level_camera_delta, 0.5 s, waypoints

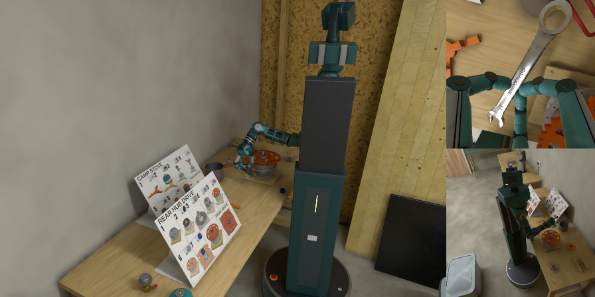R 84 879 1626, -18 98 -1, 70 14 70, 9, tips 0 -23 138, 6 3 135, -7 4 136. Base. Camera 996, -1 42 91, 100 2 0

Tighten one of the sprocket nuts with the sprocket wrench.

R502573484502497480491t500506495i496498497m505497496 B500500500
